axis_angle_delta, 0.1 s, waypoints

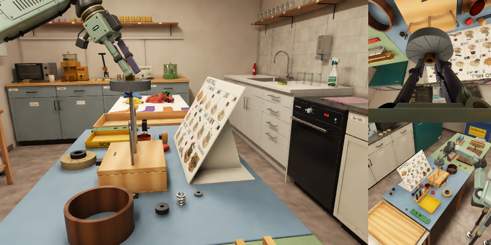R 719 -212 311, 48 -20 -86, 39 92 0, 24. Base. Camera 683 -918 337, 25 94 -25, 97 -26 -1

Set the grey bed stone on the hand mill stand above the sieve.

position: 0.0 0.0 -1.0; rotation: -0.05 0.99 -0.14 0.3; gripper: 0.0
base: 0.0 0.0 0.0
